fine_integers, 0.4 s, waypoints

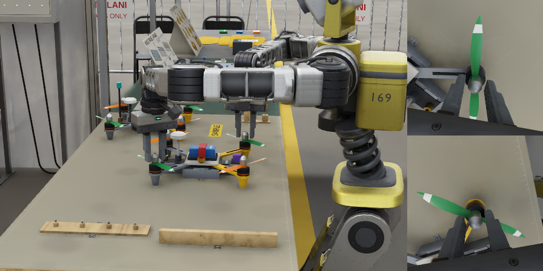R 301 -188 81, 0 0 -100, -100 -2 0, 29. L 490 77 80, 0 0 -100, 74 68 0, 29. Base. Camera -35 1641 619, 23 -93 -28, -97 -25 0
30124,-18829,8103,-22411,22014,3,2856,49014,7680,8049,-12647,-28755,20,2910,0,0,0

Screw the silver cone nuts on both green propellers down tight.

30135,-18776,8110,-26606,16706,4,2856,49020,7666,8106,-4948,-31026,32,2910,50,10,6
